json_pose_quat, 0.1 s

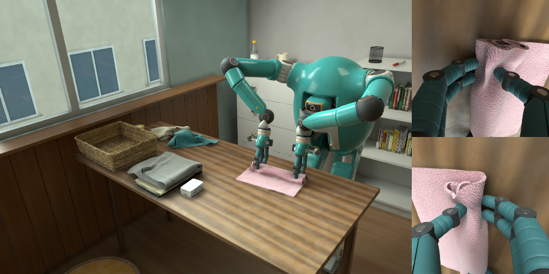R 425 -139 781, 29 5 -95, -94 -18 -30, 20, tips 0 -27 146, 12 10 147, -12 9 147. L 397 45 780, 28 5 -96, 94 17 28, 22, tips 0 27 144, 12 -10 147, -12 -14 147. Base. Camera 1603 653 1557, -66 -64 -40, -67 74 -6
{"right": {"position": [0.425, -0.139, 0.781], "rotation": [0.115, -0.761, 0.632, -0.097], "gripper": 0.020, "thumb": [0.000, -0.027, 0.146], "index": [0.012, 0.010, 0.147], "middle": [-0.012, 0.009, 0.147]}, "left": {"position": [0.397, 0.045, 0.780], "rotation": [0.091, 0.636, 0.759, 0.109], "gripper": 0.022, "thumb": [0.000, 0.027, 0.144], "index": [0.012, -0.010, 0.147], "middle": [-0.012, -0.014, 0.147]}, "base": [0.000, 0.000, 0.000]}

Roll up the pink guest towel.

{"right": {"position": [0.427, -0.140, 0.779], "rotation": [0.126, -0.756, 0.633, -0.108], "gripper": 0.003, "thumb": [0.000, -0.025, 0.146], "index": [0.012, 0.003, 0.147], "middle": [-0.012, 0.002, 0.147]}, "left": {"position": [0.400, 0.047, 0.776], "rotation": [0.098, 0.634, 0.758, 0.116], "gripper": 0.020, "thumb": [0.000, 0.030, 0.145], "index": [0.012, -0.004, 0.146], "middle": [-0.012, -0.009, 0.146]}}
